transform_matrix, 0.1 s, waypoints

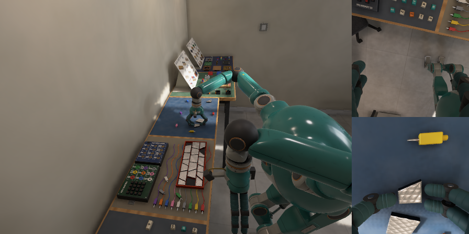R 454 -403 9, 1 -1 -100, 99 -11 1, 36, tips 0 -27 130, 12 26 131, -12 26 130. L 368 378 266, 0 0 -100, 0 -100 0, 126, tips 0 75 145, 12 -74 147, -12 -74 147. Base. Camera 468 758 786, 9 -85 -52, -100 -5 -8
right matrix: 0.113 0.993 0.010 0.454 0.994 -0.113 -0.010 -0.403 -0.008 0.011 -1.000 0.009; gripper: 0.036; thumb: 0.000 -0.027 0.130; index: 0.012 0.026 0.131; middle: -0.012 0.026 0.130
left matrix: 1.000 0.000 0.000 0.368 0.000 -1.000 0.000 0.378 0.000 0.000 -1.000 0.266; gripper: 0.126; thumb: 0.000 0.075 0.145; index: 0.012 -0.074 0.147; middle: -0.012 -0.074 0.147
base: 0.000 0.000 0.000

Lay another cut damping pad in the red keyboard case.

right matrix: 0.103 0.995 0.014 0.454 0.995 -0.103 -0.010 -0.403 -0.009 0.015 -1.000 0.007; gripper: 0.027; thumb: 0.000 -0.021 0.130; index: 0.012 0.019 0.131; middle: -0.012 0.021 0.130
base: 0.000 0.001 -0.001
